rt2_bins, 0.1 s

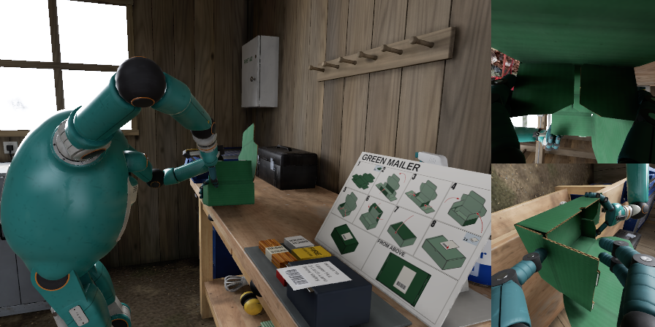R 416 -109 173, 29 65 -70, 10 71 70, 73, tips 0 -46 146, 12 44 147, -12 45 147. L 487 91 42, -10 -88 -47, 99 -11 0, 126, tips 0 92 134, 12 -82 141, -12 -85 139. Base. Camera 187 -1156 375, 31 94 -16, 95 -31 1

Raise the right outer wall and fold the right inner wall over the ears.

0 125 114 126 128 128 128 113 128 128 128 128 128 128 128 128 128 128 128 128 128 128 128 0 128 128 128 128 128 128 128 128 128 128 128 128
